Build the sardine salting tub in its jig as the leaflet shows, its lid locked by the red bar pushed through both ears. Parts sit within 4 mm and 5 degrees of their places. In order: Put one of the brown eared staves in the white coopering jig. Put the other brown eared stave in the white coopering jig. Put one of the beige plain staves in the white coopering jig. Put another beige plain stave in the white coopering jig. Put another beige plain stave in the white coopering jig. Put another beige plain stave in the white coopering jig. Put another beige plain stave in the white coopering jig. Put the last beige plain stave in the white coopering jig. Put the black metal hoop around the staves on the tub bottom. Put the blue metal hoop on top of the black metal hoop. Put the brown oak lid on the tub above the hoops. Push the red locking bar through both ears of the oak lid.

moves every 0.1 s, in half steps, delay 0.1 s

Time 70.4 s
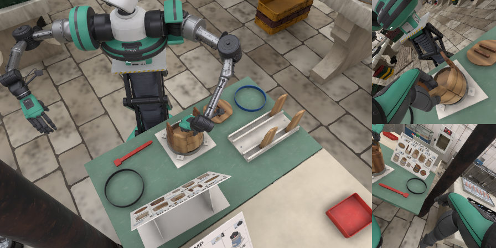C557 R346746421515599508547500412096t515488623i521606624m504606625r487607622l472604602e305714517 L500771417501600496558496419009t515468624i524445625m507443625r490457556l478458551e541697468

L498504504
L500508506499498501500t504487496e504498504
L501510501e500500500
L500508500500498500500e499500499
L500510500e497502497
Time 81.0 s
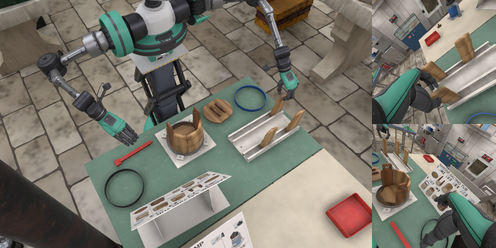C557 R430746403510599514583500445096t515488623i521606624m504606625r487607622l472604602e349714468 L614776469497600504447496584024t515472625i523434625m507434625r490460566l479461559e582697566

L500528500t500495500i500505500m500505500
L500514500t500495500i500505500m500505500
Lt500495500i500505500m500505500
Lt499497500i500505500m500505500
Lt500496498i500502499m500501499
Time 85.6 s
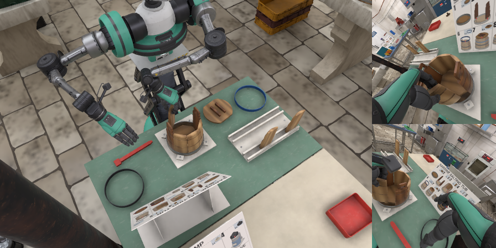C557 R430746403509599514583500445096t515488623i521606624m504606625r487607622l472604602e349714468 L474768444496600503403495525009t515465624i524441625m506441625r490457556l478458551e526706485

L476506481497498500500
L486502488
L496500493
L499500496
hold
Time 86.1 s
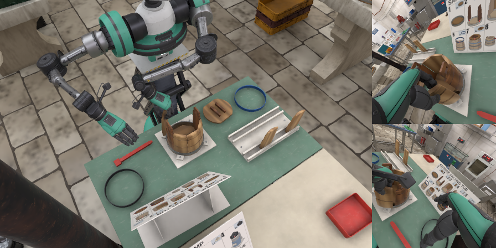C557 R430746403509599514583500445096t515488623i521606624m504606625r487607622l472604602e349714468 L467770439496600502403495522009t515465624i524441625m506441625r490457556l478458551e518711484

hold
hold
L506502497500498497500
L512506492
L514508492500498497500
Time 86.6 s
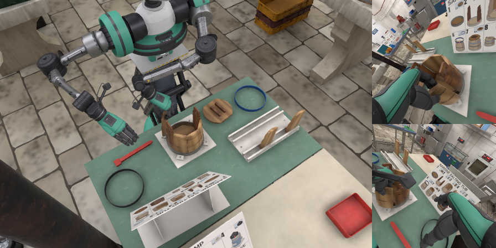C557 R430746403510599514583500445096t515488623i521606624m504606625r487607622l472604602e349714468 L468770438497600502402497522009t515465624i524441625m506441625r490457556l478458551e517711484

L516508493e504514502
L514506495499498499500e506518503
L510504496e507516504
L507500499
L503500500
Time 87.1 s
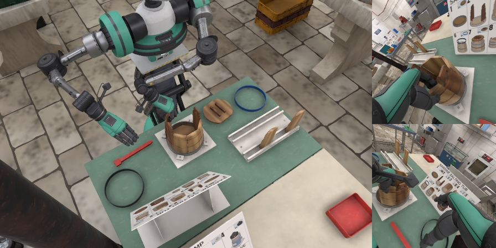C557 R430746403510599514583500445096t515488623i521606624m504606625r487607622l472604602e349714468 L471772437498600502402498520009t515465624i524441625m506441625r490457556l478458551e519714485

hold
hold
Li498507497m500506497
hold
hold
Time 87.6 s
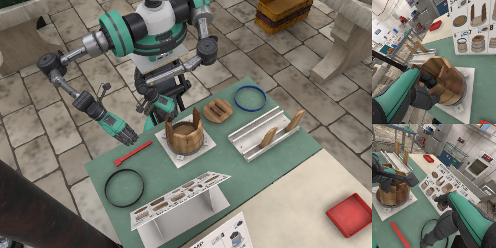C557 R430746403510599514583500445096t515488623i521606624m504606625r487607622l472604602e349714468 L471772437498600502402498521009t515465624i523441625m506441625r490457556l478458551e519714485

L501500501
L501504501500500497500
L501508501
L501510501
L500510500
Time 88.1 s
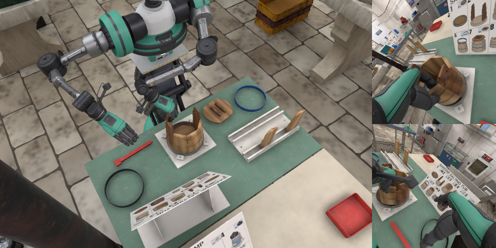C557 R430746403510599514583500445096t515488623i521606624m504606625r487607622l472604602e349714468 L471773437499600502402499521009t515465624i523441625m507441625r490457556l478458551e519714485

L500510500
L500508500
L500508500e500512503
L499508501e498518504
L500510503e498520504
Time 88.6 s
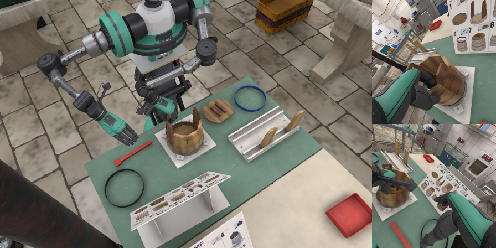C557 R430746403510599514583500445096t515488623i521606624m504606625r487607622l472604602e349714468 L471776437499600502402499521009t515465624i523441625m507441625r490457556l478458551e518717485

L501510501e498516504
L500510500
L500508500
L500510500
L500510500
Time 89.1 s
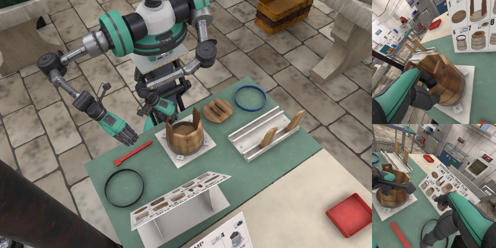C557 R430746403510599514583500445096t515488623i521606624m504606625r487607622l472604602e349714468 L471779437499600502402499521009t515465624i523441625m507441625r490457556l478458551e518720486

L500510500
L500508503e501514504
L500498500e500500500
hold
L501498499
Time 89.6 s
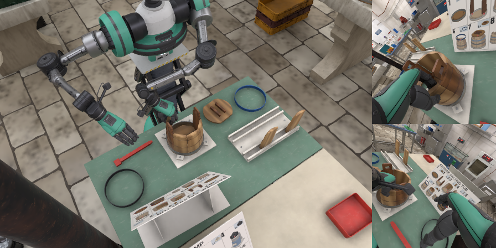C557 R430746403510599514583500445096t515488623i521606624m504606625r487607622l472604602e349714468 L471780437499600501402499520009t515466624i523442625m507441625r490457556l478458551e518721486

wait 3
Lt501491498i500504499m500503499
L501500501t500497500i500501500m500501500
Lt500501500i500499500m500499500
Lt500501500m500499500
Lt500502499i500498499m500498499
L500500500t500502500i500497500m500497500
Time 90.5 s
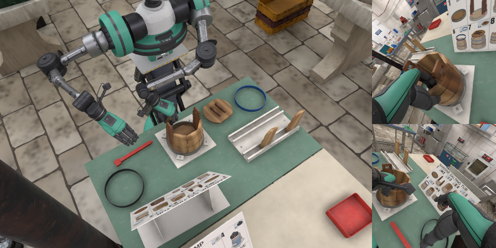C557 R430746403510599514583500445096t515488623i521606624m504606625r487607622l472604602e349714468 L471780437499600502402499521013t515468625i523440625m507440625r490457556l478458551e518720486

Lt500507499i500493500m500494500r500501502l500501501
Lt500510500i500490501m500490501r500503503l500501504
Lr500502506l501502506
Lr500501504l500500504
Li501498500r500500503l500500503
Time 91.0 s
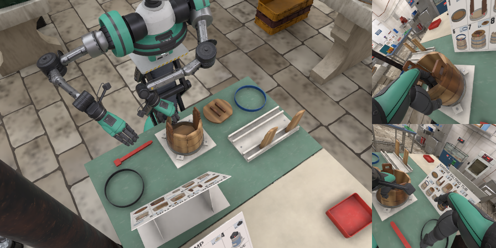C557 R430746403510599514583500445096t515488623i521606624m504606625r487607622l472604602e349714468 L471780437499600502402499520034t515478624i523429626m507429625r490460562l478460556e518720486

Lr500500502l500500502
L500496500m499499500r500500502
L500482500r500500502l501500501
L500464500r500500502l501500501
L504448502r500500502e509464492
L516438499500502500500e519450491
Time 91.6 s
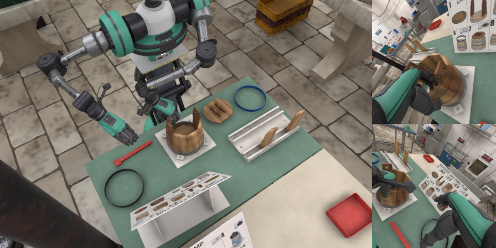C557 R430746403510599514583500445096t515488623i521606624m504606625r487607622l472604602e349714468 L471776437499600501402499521035t515478624i524428625m506428626r490460565l478460558e518719486

L544436494500508500500l500501501e548446498
L575438489500514500500
L602438485500520500500
L616440483501524501500e604438533
L625450480501524501500e599410543
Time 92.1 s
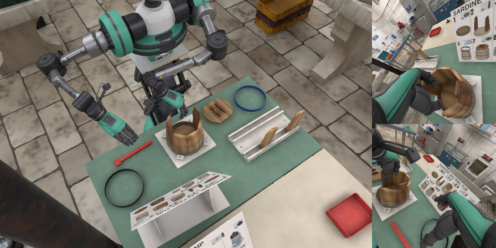C557 R430746403510599514583500445096t515488623i521606624m504606625r487607622l472604602e349714468 L485761435499600501404499529036t515478624i524428625m506428626r490460566l478461559e533707487

L628458480500524500500e596422555
L629466479500524500500e591454563
L631478478500524500500e581482564
L632484476500524500500
L634492475500524500500
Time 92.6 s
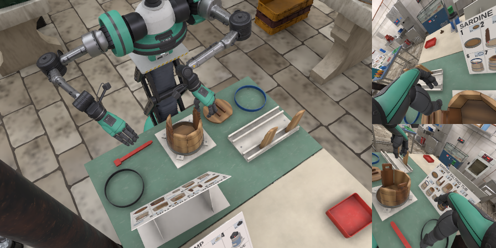C557 R430746403510599514583500445096t515488623i521606624m504606625r487607622l472604602e349714469 L517751429499600502413498549036t515478624i524428625m506428626r490460566l478461559e557692501

L635496476500524500500
L633500478500524500500
L632508482500524500500
L633516483499524501500
L632526487499524501500
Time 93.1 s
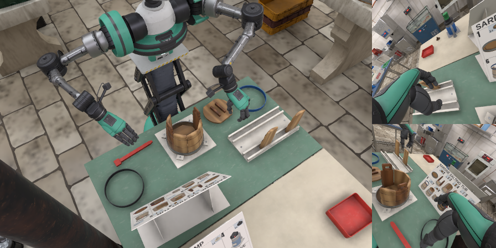C557 R430746403510599514583500445096t515488623i521606624m504606625r487607622l472604602e349714468 L551750423498600503426497567036t515478624i524428625m506428626r490460566l478461559e570694516

L630536492500524500500
L629544496500524500500e515524530
L620552498500522500500e508524517
L596552499499520501500
L566550500499514501500
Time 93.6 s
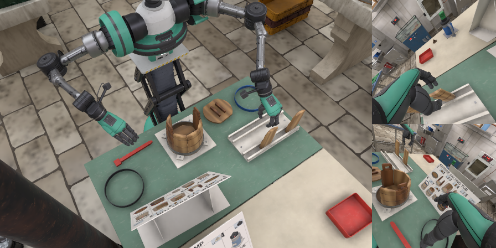C557 R430746403510599514583500445096t515488623i521606624m504606625r487607622l472604602e349714468 L584759421498600504442496581036t515478624i524428625m506428626r490460566l478461559e575700524

L533546499
L507536499499502499500
L499520499
hold
L500502500500500500500
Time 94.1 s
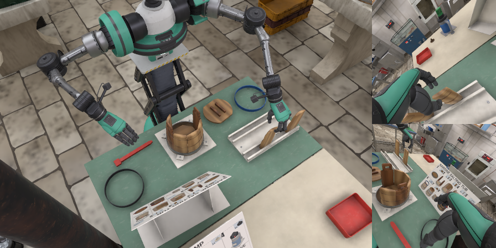C557 R430746403510599514583500445096t515488623i521606624m504606625r487607622l472604602e349714468 L593769421498600503448496585036t515478624i524428625m506428626r490460566l478461559e575705524

hold
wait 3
L497500500
hold
hold
L500502500i500501500m500501500
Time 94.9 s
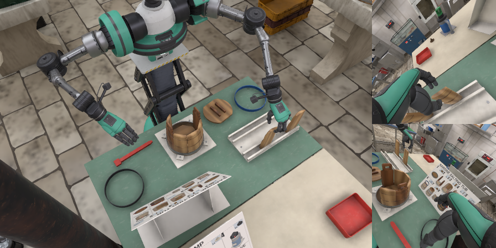C557 R430746403510599514583500445096t515488623i521606624m504606625r487607622l472604602e349714468 L593770421498600503448496585036t515478624i524428625m506428626r490460566l478461559e575705524

L499514499t500495500i500505500m500505500
L500528497501498501500
L500540497i500505500m500506500
L499544499500498500500t500496500i500505500m500506500
L500538500t500496500i500505500m500506500
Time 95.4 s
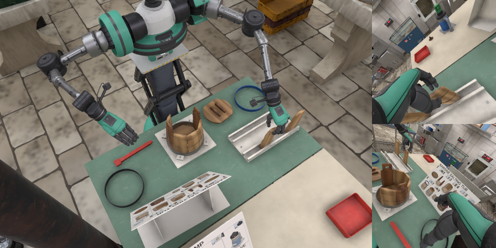C557 R430746403510599514583500445096t515488623i521606624m504606625r487607622l472604602e349714468 L593776420497600504447495585025t515474624i524434625m506434626r490460566l478461559e574708522

L499528501t500496500i500506500m500506500
Lt500496500i500506500m500506500
Lt500496500i500506500m500506500
L500500500t500496500i500506500m500506500
Lt499500500i500506500m500501499
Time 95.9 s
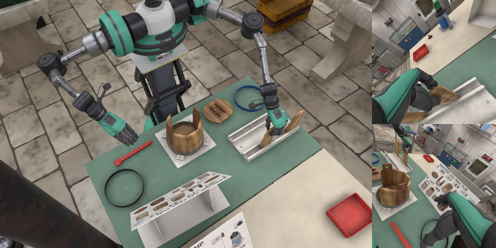C557 R430746403510599514583500445096t515488623i521606624m504606625r487607622l472604602e349714468 L593781420498600504446496584012t515469625i524442626m506442626r490460566l478461559e573710522

Lt500495498i499502499m500503498
Lt501489497i498503498m500504498r500500498l501499498
Lt502484495i498504497m500506497r500500497
Ll501500497
Li499507498m500507497r500500497l500500498
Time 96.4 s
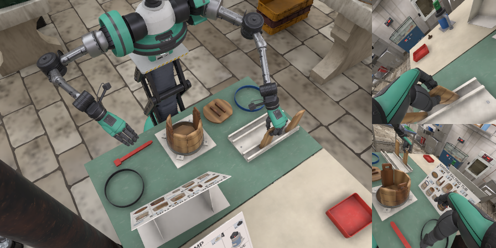C557 R430746403510599514583500445096t515488623i521606624m504606625r487607622l472604602e349714468 L593781420498600504446496584009t515468624i523443625m506443625r490460564l479460558e573711522

Lt501487496r500500497l500500498
L500496500r500500497l500500498
L500482500e503486500
L500462500m499507497r500499497l501499498
L496436504
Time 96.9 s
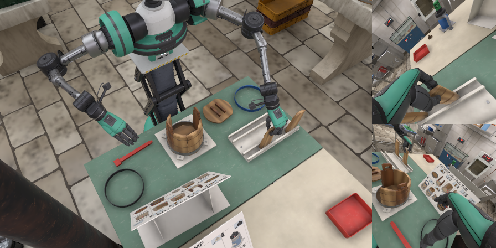C557 R430746403509599514583500445096t515488623i521606624m504606625r487607622l472604602e349714468 L593779420498600504446496584009t516468624i524443626m507443626r490460560l479460554e573710522

L484422515r500499497l500499498
L462416533
L438422554e526460559
L416438566r500499499l500499499e523462561
L405454569
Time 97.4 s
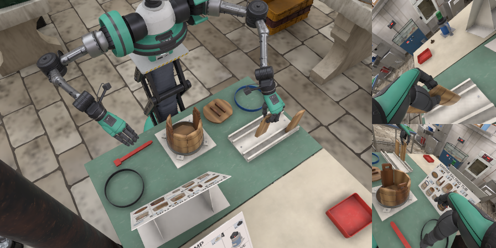C557 R430746403510599514583500445096t515488623i521606624m504606625r487607622l472604602e349714468 L584760428498600503446497584009t516468624i524443626m507443626r490459557l478459552e578701531

L398472567
L394488565r499499499
L390498561
L388506560e504494513
L387512558501502501500
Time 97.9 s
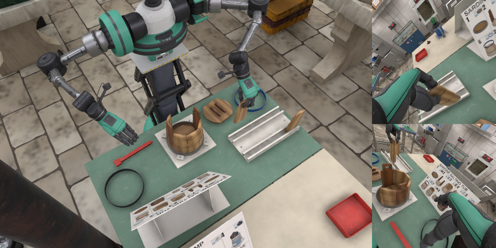C557 R430746403510599514583500445096t515488623i521606624m504606625r487607622l472604602e349714469 L558756445498600503446497584009t516467624i524443626m507443626r490458556l478458551e581698542

L386514557
L384514553
L383518548
L382520541e482508435
L379520533e474508417
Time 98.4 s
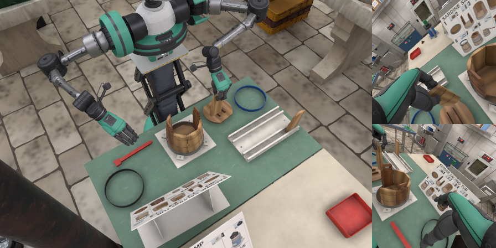C557 R430746403509599514583500445096t515488623i521606624m504606625r487607622l472604602e349714468 L526760460498600503447497585009t516467624i524443626m507443626r489458556l478458551e579700534

L378520520e460512400
L378524509e440522388
L380524490e428526387
L382522478501502501500e415526393
L395520471e416526412
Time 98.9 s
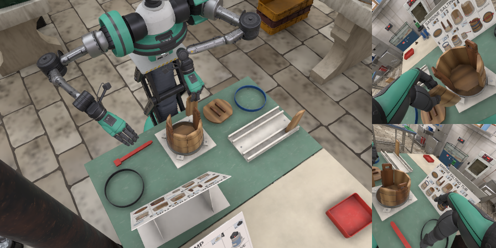C557 R430746403509599514583500445096t515488623i521606624m504606625r487607622l472604602e349714468 L498766461498600503447496585009t516467624i524443626m507443626r489458556l478458551e568703512

L412516471e425522433
L435514476e443516455
L454510483e457510469
L472506491
L482502495
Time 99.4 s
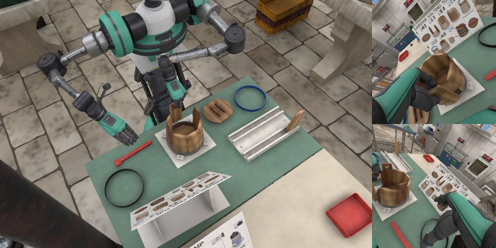C557 R430746403509599514583500445096t515488623i521606624m504606625r487607622l472604602e349714468 L480770455498600504448496585009t516467624i524443626m507443626r489458556l478458551e550708496

L492500497
L496500498
hold
hold
hold
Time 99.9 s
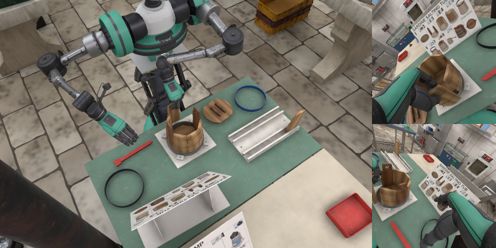C557 R430746403510599514583500445096t515488623i521606624m504606625r487607622l472604602e349714468 L478770454498600504448496585009t516467624i524443626m507443626r489458556l478458551e548709495

hold
hold
hold
L501498501
hold
hold
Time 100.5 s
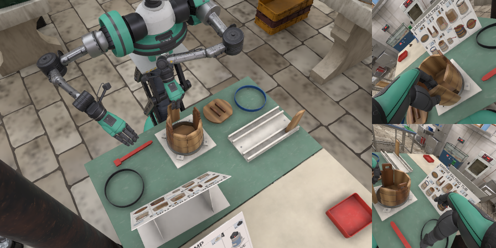C557 R430746403510599514583500445096t515488623i521606624m504606625r487607622l472604602e349714468 L478770454498600504448496585009t516467624i524443626m507443626r489458556l478458551e548709495

hold
L503500492499500499500
L505504485499500496500
L506506480499500496500
L506506480
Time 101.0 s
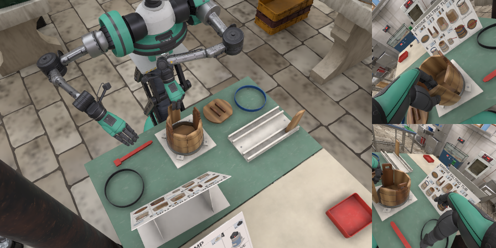C557 R430746403510599514583500445096t515488623i521606624m504606625r487607622l472604602e349714468 L479770453499600503448497585009t516467624i524443626m507443626r489458556l478458551e548709494

L506504486499500499500
L506502492
L503500494
hold
hold
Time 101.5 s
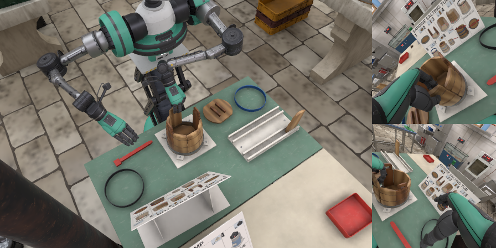C557 R430746403510599514583500445096t515488623i521606624m504606625r487607622l472604602e349714468 L480772449501600503448498585009t516467624i524443626m507443626r489458556l478458551e547709494

L500498500
hold
hold
L501500499
L501504499
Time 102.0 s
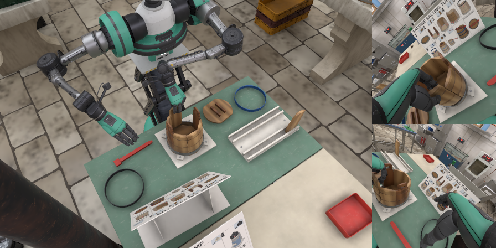C557 R430746403510599514583500445096t515488623i521606624m504606625r487607622l472604602e349714468 L480772449501600502448498585009t516467624i524443626m507443626r489458556l478458551e547709494

L500508497
L499510499
L500510500
L501510501
L501510501
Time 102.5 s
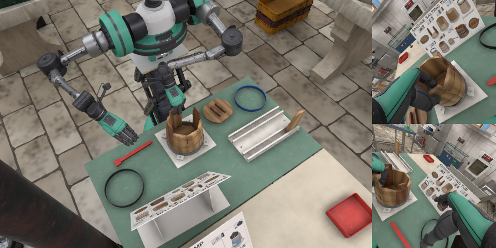C557 R430746403510599514583500445096t515488623i521606624m504606625r487607622l472604602e349714468 L480774449501600502448498585009t516467624i524443626m507443626r489458556l478458551e547710494

L500510500
L500510500
L499510501
L499510501
L499508501
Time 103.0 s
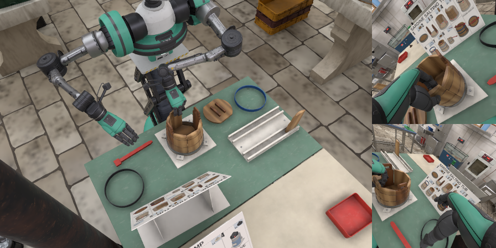C557 R430746403510599514583500445096t515488623i521606624m504606625r487607622l472604602e349714468 L480777449501600502447498585009t516467624i524443626m507443626r489458556l478458551e547712494

L500508500
L500510500
L500510500e499498499
L501510501
L501508501t500488497i499507497m499506497r500499500
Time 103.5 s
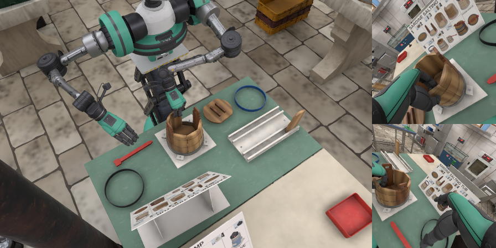C557 R430746403510599514583500445096t515488623i521606624m504606625r487607622l472604602e349714468 L480779449501600502448498585009t516467624i524443626m507443626r489458556l478458551e546713494

L500498500
hold
hold
hold
hold
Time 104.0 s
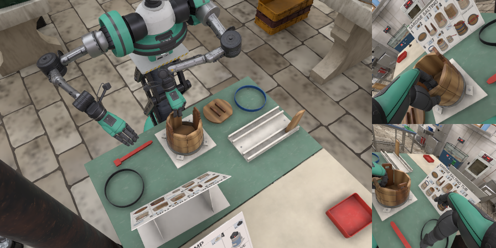C557 R430746403510599514583500445096t515488623i521606624m504606625r487607622l472604602e349714468 L480780449501600503448498585009t515468624i524444625m506444625r490457556l478458551e546713494

hold
L501500501t501490497i499504498m500504498
Lt500497499i500501499m500501499
Lt500501500i500499500m500499500
Lt500502500i500499500m500499500
Lt500502500i500498500m500498500
Lt500502500i500498500m500498500
Lt500505500i500493500m500493500r500501501l500501501
Lt500509500i500488500m500488500r500500503l500500503
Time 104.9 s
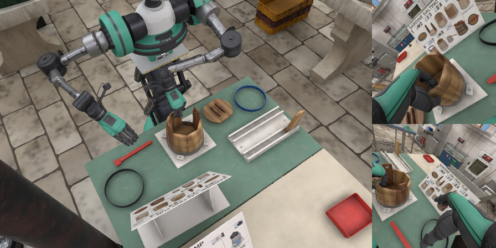C557 R430746403510599514583500445096t515488623i521606624m504606625r487607622l472604602e349714468 L480780449501600502448498585016t515471625i525441625m506441625r490457556l478458551e546713494

Li499488500m500489500r500502506l500501504
Lt500504500i499493500m500493500r500501503l501503504
Lr500503504l501502504
Lr500502504l501501503
L500496500t500499500
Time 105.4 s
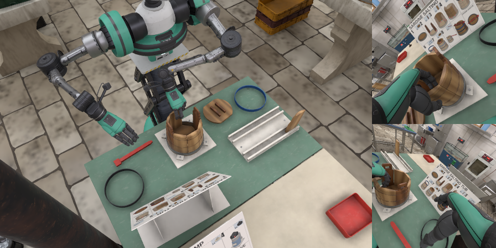C557 R430746403510599514583500445096t515488623i521606624m504606625r487607622l472604602e349714468 L480780449501600502448498585036t515479625i524428625m506428625r490461563l478461558e546713494

L500484500l500500502
L500468500r500499501
L503452500r500499501
L508442500
L533434499501500499500
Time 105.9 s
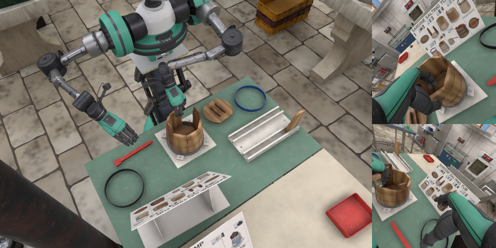C557 R430746403510599514583500445096t515488623i521606624m504606625r487607622l472604602e349714468 L480772449501600502448498585035t515478625i524428625m506428625r490460566l478461559e547710494

L558428497504500496500e545456526
L582424496504498493500e556448538
L596424494504498493500e561450549
L605428494504500493500e562458559
L610434494506500494500e562466568
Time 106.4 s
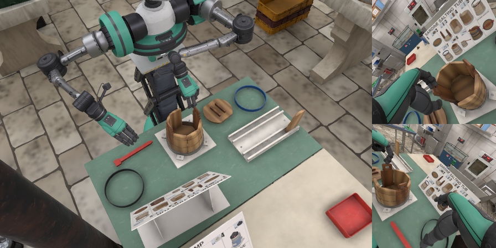C557 R430746403510599514583500445096t515488623i521606624m504606625r487607622l472604602e349714468 L501752448505600505447498585035t515478625i524428625m506428625r490460566l478461560e562698505

L615444496504500493500e556472571
L618456496504500493500e552480575
L623466496504500493500e544480575
Re500500500 L626478496504500493500
L627488497504500493500
